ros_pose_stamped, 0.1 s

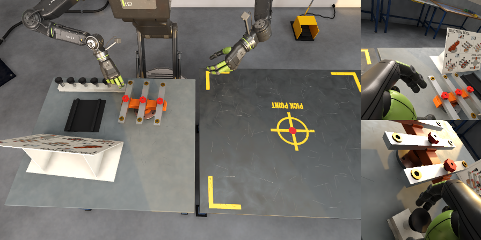R 337 -132 65, 0 -1 -100, 83 56 -1, 53, tips 15 13 124, 24 81 125, 6 81 125, -10 41 66, -22 39 60. L 406 336 293, -13 -81 -57, -99 16 0, 44, tips 15 -17 124, 24 -76 125, 7 -76 125, -10 -40 66, -21 -39 60. Base. Camera 1013 252 965, -45 -4 -89, -4 100 -3
right_pose: {position: {x: 0.3366, y: -0.1322, z: 0.0653}, orientation: {x: 0.472, y: 0.882, z: -0.004, w: 0.002}}
right_gripper: {position: 0.0531}
right_thumb: {thumb_x: 0.0152, thumb_y: 0.0130, thumb_z: 0.1243}
right_index: {index_x: 0.0239, index_y: 0.0809, index_z: 0.1255}
right_middle: {middle_x: 0.0060, middle_y: 0.0813, middle_z: 0.1250}
right_ring: {ring_x: -0.0101, ring_y: 0.0405, ring_z: 0.0661}
right_little: {little_x: -0.0216, little_y: 0.0389, little_z: 0.0596}
left_pose: {position: {x: 0.4056, y: 0.3362, z: 0.2932}, orientation: {x: 0.573, y: -0.676, z: 0.300, w: 0.352}}
left_gripper: {position: 0.0443}
left_thumb: {thumb_x: 0.0151, thumb_y: -0.0170, thumb_z: 0.1241}
left_index: {index_x: 0.0236, index_y: -0.0762, index_z: 0.1255}
left_middle: {middle_x: 0.0066, middle_y: -0.0765, middle_z: 0.1252}
left_ring: {ring_x: -0.0100, ring_y: -0.0400, ring_z: 0.0662}
left_little: {little_x: -0.0214, little_y: -0.0388, little_z: 0.0599}
base: {forward: 0.0000, left: 0.0000, turn_left: 0.000}

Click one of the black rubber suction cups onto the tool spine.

right_pose: {position: {x: 0.3363, y: -0.1324, z: 0.0656}, orientation: {x: 0.472, y: 0.882, z: -0.004, w: 0.002}}
right_gripper: {position: 0.0432}
right_thumb: {thumb_x: 0.0152, thumb_y: 0.0190, thumb_z: 0.1243}
right_index: {index_x: 0.0239, index_y: 0.0759, index_z: 0.1255}
right_middle: {middle_x: 0.0060, middle_y: 0.0763, middle_z: 0.1250}
right_ring: {ring_x: -0.0102, ring_y: 0.0404, ring_z: 0.0653}
right_little: {little_x: -0.0210, little_y: 0.0389, little_z: 0.0590}
left_gripper: {position: 0.0441}
left_thumb: {thumb_x: 0.0153, thumb_y: -0.0178, thumb_z: 0.1241}
left_index: {index_x: 0.0235, index_y: -0.0760, index_z: 0.1255}
left_middle: {middle_x: 0.0066, middle_y: -0.0766, middle_z: 0.1252}
left_ring: {ring_x: -0.0101, ring_y: -0.0399, ring_z: 0.0657}
left_little: {little_x: -0.0211, little_y: -0.0388, little_z: 0.0600}
